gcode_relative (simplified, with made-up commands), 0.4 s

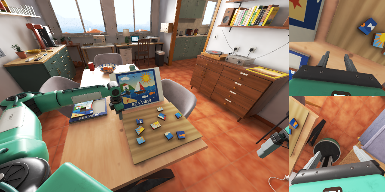R 425 -286 253, 0 0 -100, 0 -100 0, 110. L 512 397 68, 0 1 -100, -52 -85 -1, 50. Base. Camera 134 37 578, 74 34 -58, 41 -91 0

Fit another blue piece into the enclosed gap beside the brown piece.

T1 G91 G1 X0.1 Y-0.4 Z-0.1
T2 G91 G1 X41.5 Y-111.8 Z0.6 A0.2 B-0.1 C0.9 S50.3
